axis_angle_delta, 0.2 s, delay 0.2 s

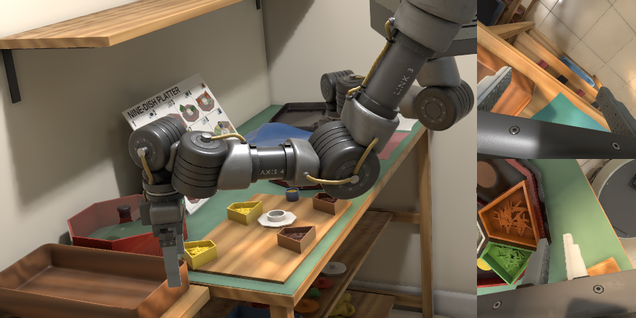R 167 -443 60, 0 0 -100, -66 75 0, 19. L 545 218 156, 0 0 -100, 0 100 0, 110. Base. Camera 412 1339 695, 1 -95 -31, -99 2 -10

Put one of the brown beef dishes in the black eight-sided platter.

right position: 2.2 9.5 0.0; rotation: 0.02 -0.03 1.00 12.9
left position: 0.0 0.0 0.0
base: 0.0 0.0 0.0
